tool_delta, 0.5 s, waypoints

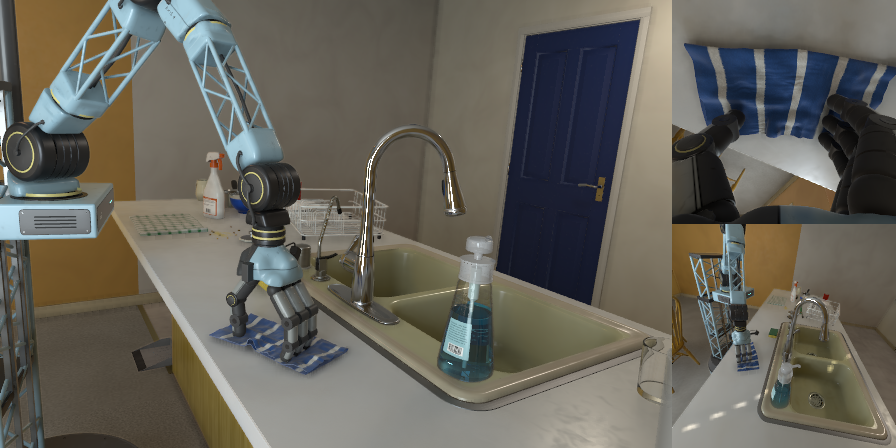R -107 395 838, 1 100 -1, 87 -1 -50, 108, tips 0 -66 176, 30 65 178, 0 65 178, -30 65 178. Camera 1332, 1 21 98, 100 -5 0

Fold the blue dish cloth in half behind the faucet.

R505496501500500514512t500493499i500506500m500506500r500509500
